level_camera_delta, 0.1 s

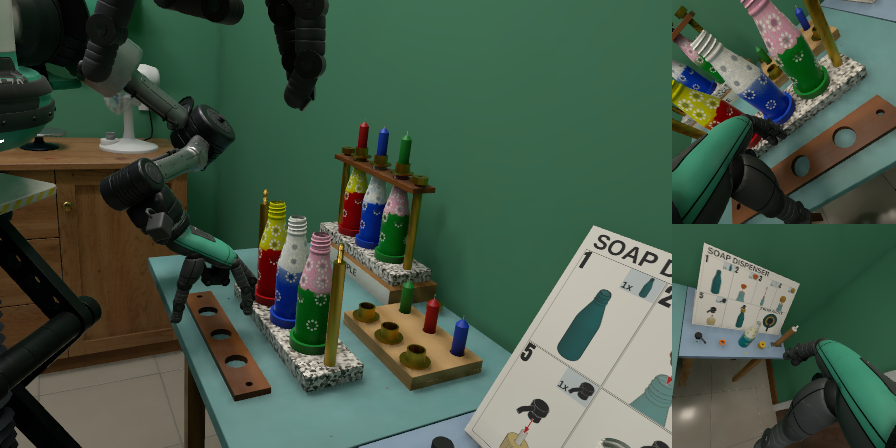R -76 15 300, 0 100 1, 99 0 -14, 96, tips 15 -12 123, 24 105 124, 6 106 125, -10 40 66, -21 39 59. L -152 382 706, 1 100 1, -90 1 -44, 90, tips 15 6 125, 24 -99 125, 6 -99 125, -10 -40 66, -22 -39 59. Base. Camera 435, 3 31 95, 100 -9 0

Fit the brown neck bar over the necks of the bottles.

R500500500t500500500i499500500m500500500r500500499l499500501 L499510498500499500499t500500500i500500500m500500500r500500500l500500500 B500500500
